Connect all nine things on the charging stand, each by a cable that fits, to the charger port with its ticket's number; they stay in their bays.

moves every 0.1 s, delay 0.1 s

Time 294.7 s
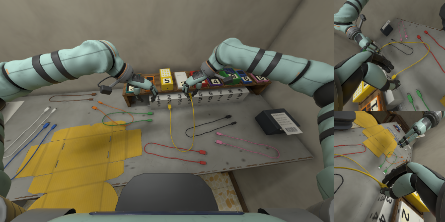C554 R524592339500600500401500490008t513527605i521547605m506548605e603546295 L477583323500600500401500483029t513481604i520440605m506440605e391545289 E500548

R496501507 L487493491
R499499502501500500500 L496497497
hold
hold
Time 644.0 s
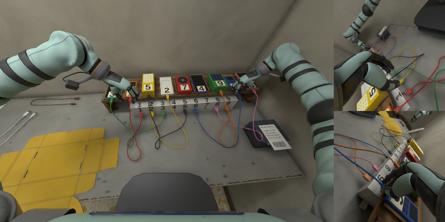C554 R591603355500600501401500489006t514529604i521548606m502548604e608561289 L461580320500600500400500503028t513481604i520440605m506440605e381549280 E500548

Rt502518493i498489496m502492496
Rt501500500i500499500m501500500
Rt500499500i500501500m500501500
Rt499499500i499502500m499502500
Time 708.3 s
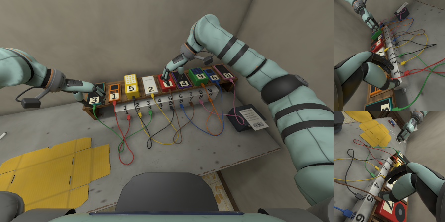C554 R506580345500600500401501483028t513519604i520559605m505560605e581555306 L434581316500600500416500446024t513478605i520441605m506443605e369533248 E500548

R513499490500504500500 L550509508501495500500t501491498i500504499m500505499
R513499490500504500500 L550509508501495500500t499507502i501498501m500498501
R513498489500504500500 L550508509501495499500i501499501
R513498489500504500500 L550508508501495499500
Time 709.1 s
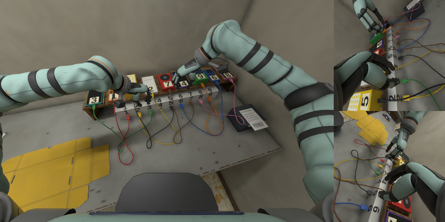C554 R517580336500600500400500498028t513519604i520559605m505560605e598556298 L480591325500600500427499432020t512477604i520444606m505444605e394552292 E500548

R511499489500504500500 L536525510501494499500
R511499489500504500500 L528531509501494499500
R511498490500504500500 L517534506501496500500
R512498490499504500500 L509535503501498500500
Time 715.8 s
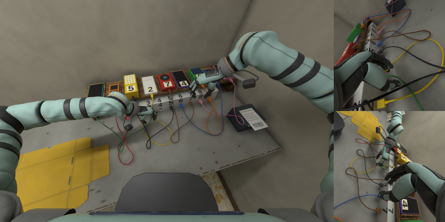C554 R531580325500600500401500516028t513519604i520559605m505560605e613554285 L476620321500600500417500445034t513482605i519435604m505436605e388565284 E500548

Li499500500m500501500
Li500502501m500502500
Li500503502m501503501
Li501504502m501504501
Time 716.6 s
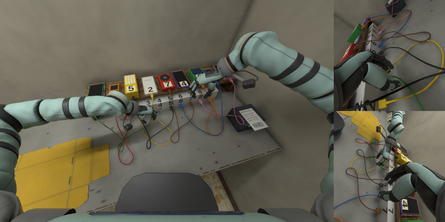C554 R531580325500600500401500516028t513519604i520559605m505560605e613554285 L477618321500600501417500445031t512482605i520439605m505439606e388564285 E500548

L495462495500501500500
L490458493500502500500
L485457491500503500500
L481459491499504500500
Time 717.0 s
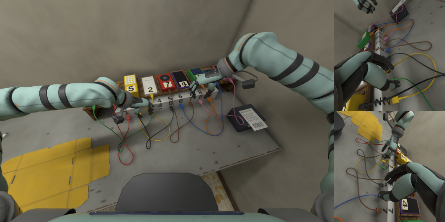C554 R531580325500600500401500516028t513519604i520559605m505560605e613554285 L473601319500600501416501446029t512482605i520440605m505440605e385552284 E500548

L477462491499505500500i500499500
L471466493500507500500m500501500
L465472495500510500500
L465478497499510500500
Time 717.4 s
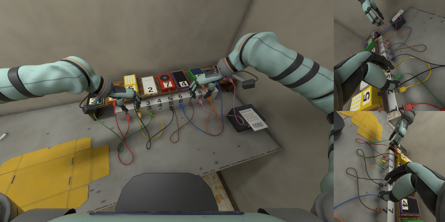C554 R531580325500600500401500516028t513519604i520559605m505560605e613554285 L462586316500600501411501455030t512482605i520440605m505439605e377540273 E500548

L470484499499508500500i500499501
L481490500500505501500
L492495500500502501500
hold
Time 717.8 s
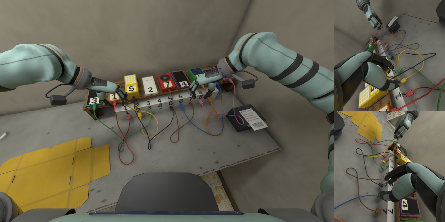C554 R531580326500600500401500516028t513519604i520559605m505560605e614554286 L451580316500600501407501464030t512482605i520440606m505439605e373535263 E500548

Li501499500
hold
hold
Lm501502500
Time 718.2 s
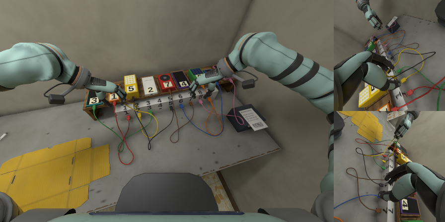C554 R531580325500600500401500516028t513519604i520559605m505560605e613554285 L451580316500600501407500464030t512482605i521440606m505439605e372535263 E500548

L501498498
hold
Li499498499
hold
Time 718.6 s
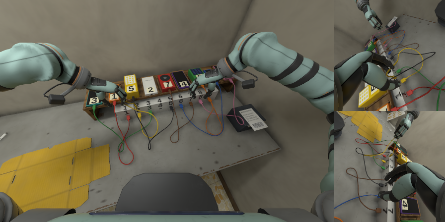C554 R531580325500600500401500516028t513519604i520559605m505560605e613554285 L451580315500600500407500464030t512482605i521440606m506440606e372535263 E500548

L500499499m499501499
hold
L501497499
L504494499500501500500
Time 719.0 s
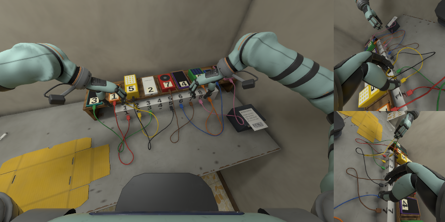C554 R531580325500600500401500516028t513519604i520559605m505560605e613554285 L451580315500600500407500464030t512482605i520439605m505439605e372535263 E500548

L508491498i500500501
L511488497500501500500
L512487495500502500500
L512489491500503500500
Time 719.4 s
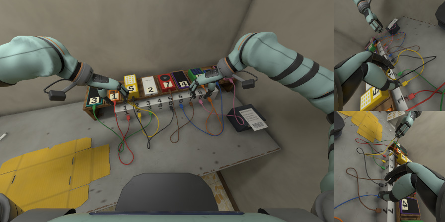C554 R531580325500600500401500516028t513519604i520559605m505560605e613554285 L455576315500600500406500466030t512482605i520439606m505439605e374535265 E500548

L511493488
L508495488500502499500
L505496491
L503498495i500500499
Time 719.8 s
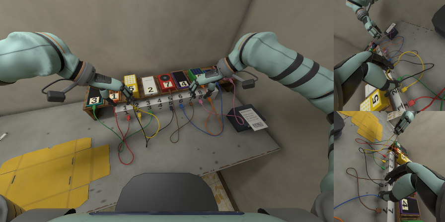C554 R531580325500600500401500516028t513519604i520559605m505560605e613554285 L459574311500600500405500469030t512482605i520439606m505439605e375534267 E500548

hold
hold
hold
Li500500501 B499497500
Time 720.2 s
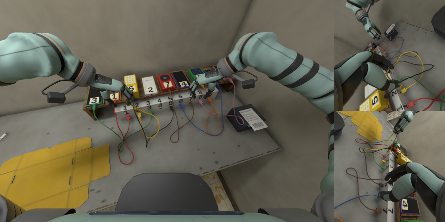C554 R531580325500600500401500516028t513519604i520559605m505560605e613554285 L460574310501600500405501469030t512482605i520439605m505440605e375534267 E500548

B493489500
B486479501
R506498495501500500500 Lm501500499 B483474501
Li501500500 B486479500
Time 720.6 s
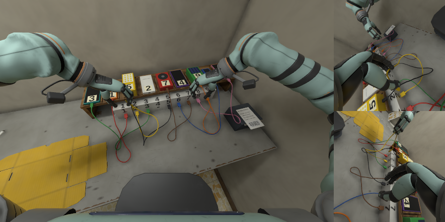C554 R532580325500600500401500516028t513519604i520559605m505560605e615554284 L460574310501600500405501469030t512482605i520440606m505440605e376533266 E500548

Lm501500500 B492490501
L493501504 B489496505
Li500499500 B477496512
B463493519
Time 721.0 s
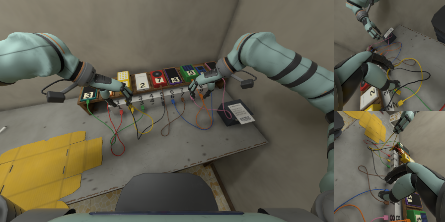C554 R530581325500600500401500516028t513519604i520559605m505560605e612554285 L459574310500600499405500469030t512482605i521440606m506439605e373534267 E500548

Lm499500500 B453490523
Li499500500 B449488525
Lm499501500 B450488525
B457490521
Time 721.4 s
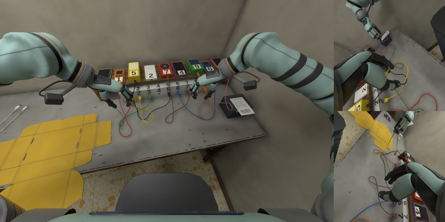C554 R532579325500600501401500516028t513519604i520559605m505560605e614554288 L460573310500600501405501469030t512482605i520439605m505439605e374533272 E500548

L498503510499500500500 B470494515
Lm501500500 B486497508
hold
Lm500499500
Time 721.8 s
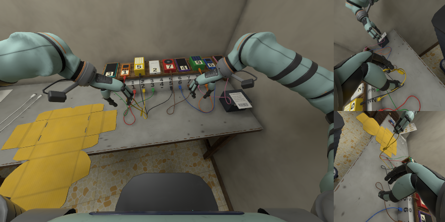C554 R531580327500600501401500516028t513519604i520559605m505560605e613555288 L460574311500600501405500469030t512482605i520439605m505440605e375534270 E500548

hold
hold
hold
hold
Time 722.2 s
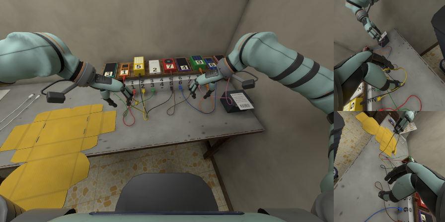C554 R531580325500600500401500516028t513519604i520559605m505560605e613554285 L460574310500600500405500469030t512482605i520439606m505439605e375533266 E500548

hold
hold
Li501500499
hold
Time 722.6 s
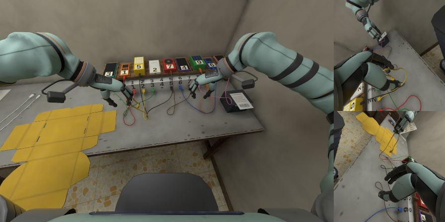C554 R531580325500600500401500516028t513519604i520559605m505560605e613554285 L460574310500600500405500469030t512482605i520439605m505439605e375534267 E500548

hold
Li500500501
hold
hold
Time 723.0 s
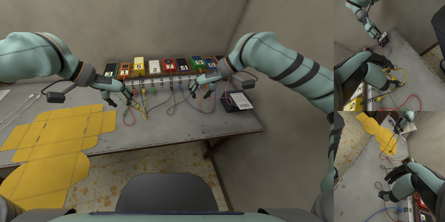C554 R531580325500600500401500516028t513519604i520559605m505560605e613554286 L460574310500600500405500469030t512482605i521439605m505439605e375534267 E500548

hold
hold
hold
hold
L506506501
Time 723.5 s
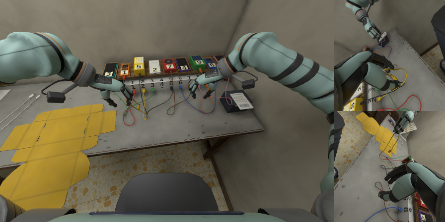C554 R531580325500600500401500516028t513519604i520559605m505560605e613554285 L460574310500600500405500469030t512482605i520439606m505439605e375534267 E500548

L512514503500501500500
L517520505500502500500
L521524507500502500500
L522525507501502500500
